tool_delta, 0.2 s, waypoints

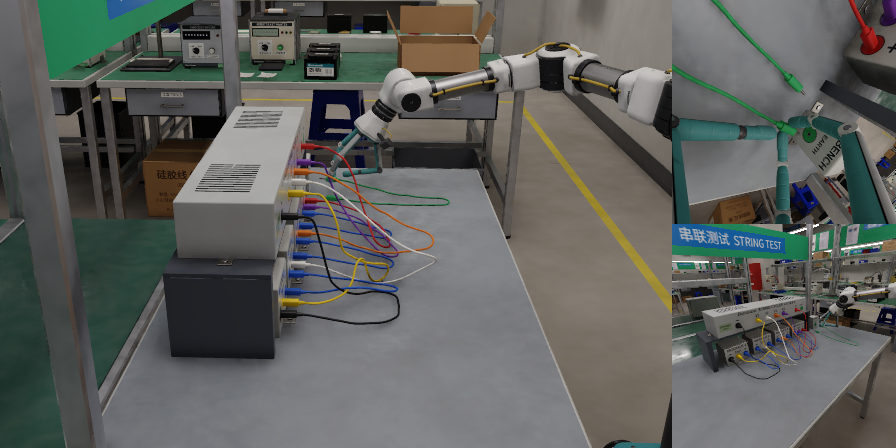R -7 643 1782, -57 82 3, -82 -57 3, 12, tips 0 -16 168, 13 5 199, -7 2 196. Base. Camera 1460, 0 40 92, 100 0 0

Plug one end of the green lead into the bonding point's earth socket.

R499501501500504494488t500500500i490497497m508500498 B500500500
